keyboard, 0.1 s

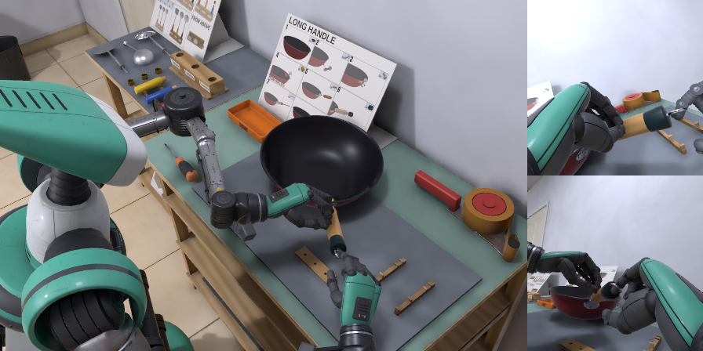R 77 827 614, -25 32 91, 43 -81 40, 16, tips 15 24 124, 15 67 125, 7 44 74, -10 40 66, -22 39 60. L 68 809 717, 70 71 -7, -67 63 -40, 0, tips 17 -38 123, 19 -49 120, 5 -53 121, -12 -54 120, -27 -59 109. Base. Camera 952, -5 68 73, 100 8 0

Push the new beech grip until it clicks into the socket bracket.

R> r1 x1 L> ring 0 1 0
